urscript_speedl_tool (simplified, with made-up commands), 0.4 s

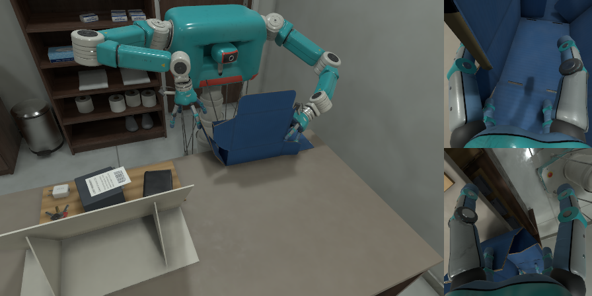R -91 600 863, 12 99 -3, 80 -8 59, 126, tips 0 -73 123, 73 0 124, 0 73 123, -73 0 123. L 269 653 840, -73 51 -45, -68 -61 41, 126, tips 0 73 123, 73 0 123, 0 -71 125, -73 0 123. Base. Camera 1531, 4 65 76, 100 -6 0

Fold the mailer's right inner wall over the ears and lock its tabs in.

right: speedl(in_tool([0.004, 0.119, -0.012, 0.64, -0.08, 0.09]), a=5)
right: rq_move(0)
right: set_thumb([0.000, 0.000, 0.000])
right: set_index([0.000, 0.000, 0.000])
right: set_middle([0.000, 0.000, 0.000])
right: set_ring([-0.002, 0.000, -0.002])
left: speedl(in_tool([0.000, 0.000, 0.000, 0.00, 0.00, 0.00]), a=5)
left: rq_move(0)
left: set_thumb([0.000, 0.000, 0.000])
left: set_index([0.000, 0.000, 0.000])
left: set_middle([0.000, -0.004, -0.004])
left: set_ring([0.000, 0.000, 0.000])
set_base([0.000, 0.000, 0.000])
